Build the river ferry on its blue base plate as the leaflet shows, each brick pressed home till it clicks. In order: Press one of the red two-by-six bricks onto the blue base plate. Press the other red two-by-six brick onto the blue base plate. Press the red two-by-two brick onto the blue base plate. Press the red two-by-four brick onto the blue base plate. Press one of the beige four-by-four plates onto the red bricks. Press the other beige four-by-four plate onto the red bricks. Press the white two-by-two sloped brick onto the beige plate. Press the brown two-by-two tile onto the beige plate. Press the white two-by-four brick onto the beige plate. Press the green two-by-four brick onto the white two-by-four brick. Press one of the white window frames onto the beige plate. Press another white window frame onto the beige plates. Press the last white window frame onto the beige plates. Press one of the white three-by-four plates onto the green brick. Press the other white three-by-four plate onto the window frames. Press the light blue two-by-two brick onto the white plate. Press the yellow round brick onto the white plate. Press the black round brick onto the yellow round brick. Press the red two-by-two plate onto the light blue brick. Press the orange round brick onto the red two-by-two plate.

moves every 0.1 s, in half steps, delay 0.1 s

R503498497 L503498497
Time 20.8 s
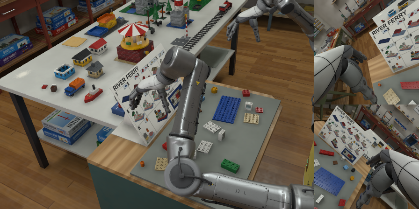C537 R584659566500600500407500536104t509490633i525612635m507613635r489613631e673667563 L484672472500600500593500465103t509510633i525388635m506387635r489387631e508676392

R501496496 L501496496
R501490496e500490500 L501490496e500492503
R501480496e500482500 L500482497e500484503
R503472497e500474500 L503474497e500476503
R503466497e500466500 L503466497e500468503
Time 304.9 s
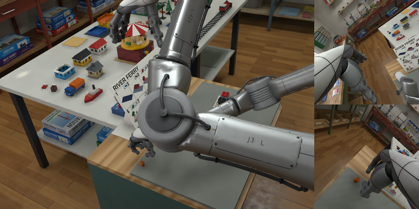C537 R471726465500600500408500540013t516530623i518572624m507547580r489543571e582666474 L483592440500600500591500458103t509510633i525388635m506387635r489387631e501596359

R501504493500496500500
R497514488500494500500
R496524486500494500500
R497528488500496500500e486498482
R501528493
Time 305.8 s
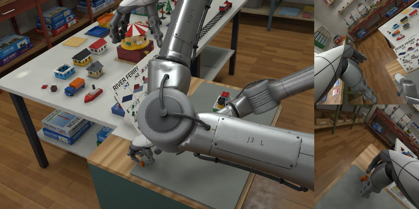C537 R470734462500600500407500536013t516530623i518572624m507547580r489543571e581667470 L483592440500600500591500458103t509510633i525388635m506387635r489387631e501596359

R501504498t500502500i500498500
R502502497t501506500i500495500
R502500497
R503500500t501506500i501495500
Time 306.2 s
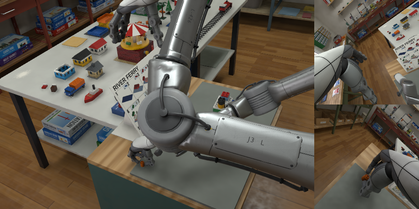C537 R470736462500600500407500536011t517532623i518570624m507547580r489543571e580668469 L483592440500600500591500458103t509510633i525388635m506387635r489387631e501596359

Rt501506500i501495500
Rt501506500i501495500
Rt500502499i500498499
Rt500504498i500496497m500500498r500500499
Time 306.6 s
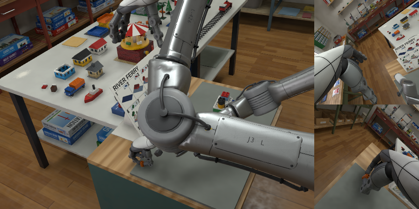C537 R470736463500600500407499536003t517537623i519565625m507547580r489543571e580668469 L483592440500600500591500458103t509510633i525388635m506387635r489387631e501596359

Rt501507497i501493496m500500496r500500497
R502496497t501508497i502492496
R502486497t501508497m500500497r500500497
R504474501t501508497i501492497m500500497r500500497
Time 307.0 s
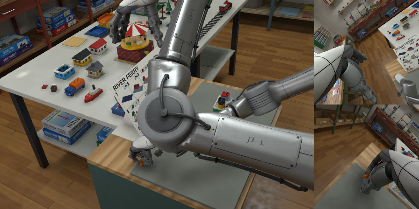C537 R470736463500600500407500536002t518538622i519565623m507547577r489543569e580668469 L483592440500600500591500458103t509510633i525388635m506387635r489387631e501596359

R514462508t500508497m500500497r500500497
R526456518t501508498m500500497r500500497
R547450534500502497500t500508498m500500497r500501497
R566448549501502496500e550488570
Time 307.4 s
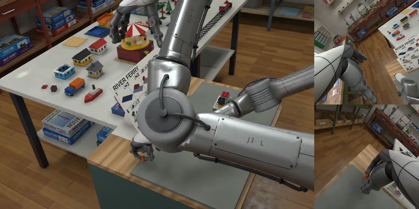C537 R472729464499600500407499536002t518538622i519565623m507547574r489543565e583667474 L483592440500600500591500458103t509510633i525388635m506387635r489387631e501596359

R582448564t500508498m500500497r500501497e564486581
R593452573501502496500e575484579
R597456577t500508497m500500497r500501498e580482576
R599460578501502496500
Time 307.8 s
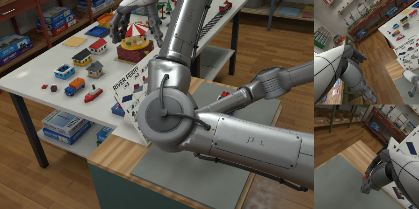C537 R488719477501600501407500537002t518538623i519565624m507547570r489545562e598665490 L483592440500600500591500458103t509510633i525388635m506387635r489387631e501596359

R599466578501502493500t500508497m500501498r500502499
R599468578
R599470578501502496500
R602472578502502494500e590456553
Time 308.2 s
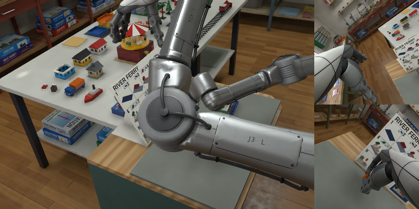C537 R508711493503600502408502539002t518538622i518565624m507548568r489547560e617661504 L483592440500600500591500458103t509510633i525388635m506387635r489387631e501596359

R602474578e588448549
R601476579501502496500e592446542
R601480579501502496500
R601482579501502496500
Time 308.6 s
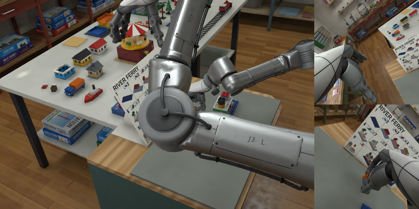C537 R529706510505600503408504540002t518538622i518565624m507548568r489547560e638651514 L483592440500600500591500458103t509510633i525388635m506387635r489387631e501596359

R602486578501502496500
R602490578501502496500
R592496570501502496500t500507498
R580500563501502496500t500507498
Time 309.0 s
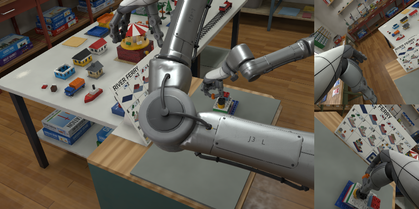C537 R550704527508600504409506541002t518538622i518565624m507548568r489547560e658639519 L483592440500600500591500458103t509510633i525388635m506387635r489387631e501596359

R560508547t500508498
R541512529t500508497
R520516513501500498500t500508497
R509514505t500508497
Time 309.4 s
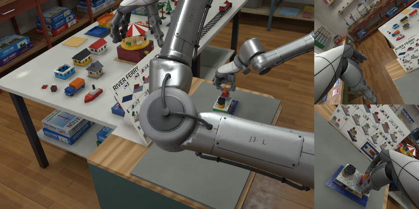C537 R563706537510599504409507542002t518538623i518565624m507548568r489547560e667631519 L483592440500600500591500458103t509510633i525388635m506387635r489387631e500596359

Rt500508498
Rt500508498
R502498497t500508497
Rt500508497
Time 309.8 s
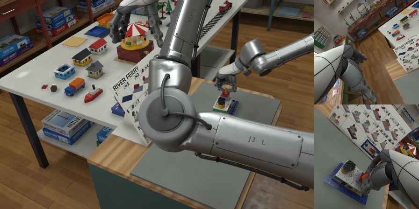C537 R564708538510599504409508542002t518538623i518565624m507548568r489547560e668631519 L483592440500600500591500458103t509510633i525388635m506387635r489387631e500596359

Rt500508497
Rt500507497
R499498494t500507497
Rt500508498
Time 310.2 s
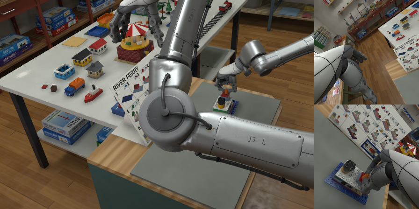C537 R564708538510599504409508542002t518538622i518565624m507548568r489547560e668632519 L483592440500600500591500458103t509510633i525388635m506387635r489387631e500596359

Rt500508498
Rt500508498
Rt500508497
Rt500508497
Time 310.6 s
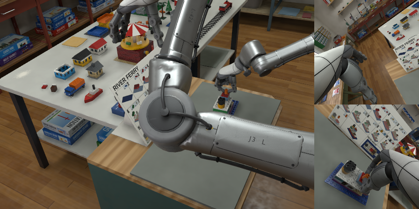C537 R564708538510599504409508542002t518538622i519565624m507548568r489547560e668632519 L483592440500600500591500458103t509510633i525388635m506387635r489387631e500596359

R500500497t500508497
R501506496498500499500t500508498
R502510497497500498500t500508498
R502508497t500508498
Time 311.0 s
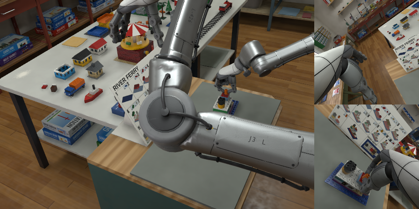C537 R564709538511599504409508542002t518538622i519565624m507548568r489547560e667632519 L483592440500600500591500458103t509510633i525388635m506387635r489387631e500596359

R504504498499500502500t500508497
R508500499499500504500t500508497
R510500500497500508500t500508497
R507502498494500513500t500508497e515496497
